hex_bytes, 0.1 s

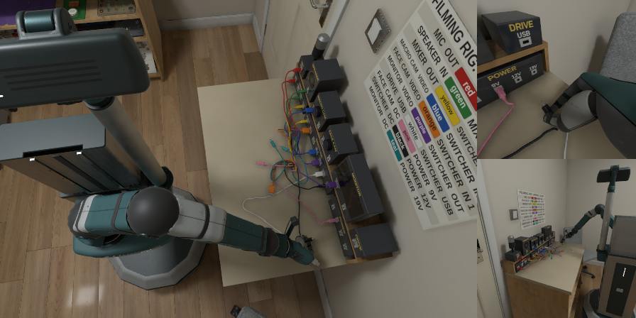R 267 965 93, 40 79 47, 62 15 -77, 0, tips 18 36 124, 16 56 125, 7 45 63. Base. Camera 996, 3 92 38, 100 -4 0

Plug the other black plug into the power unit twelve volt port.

7E77EB8397C781476EFFF7FB81A7E67FF7E77E6800800800800800800
